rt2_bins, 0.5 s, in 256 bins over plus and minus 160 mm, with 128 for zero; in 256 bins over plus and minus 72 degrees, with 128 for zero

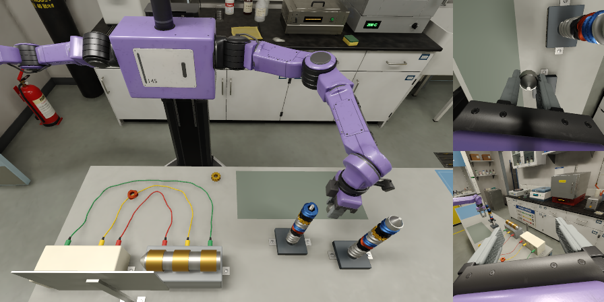R 435 -500 1259, 65 76 -7, 76 -64 9, 94. L 560 528 937, 0 0 -100, 98 -21 0, 31. Base. Camera 877 216 1562, -64 0 -76, -2 100 1

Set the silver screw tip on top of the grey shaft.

0 128 128 128 128 128 128 0 140 105 184 128 128 162 255 128 128 128
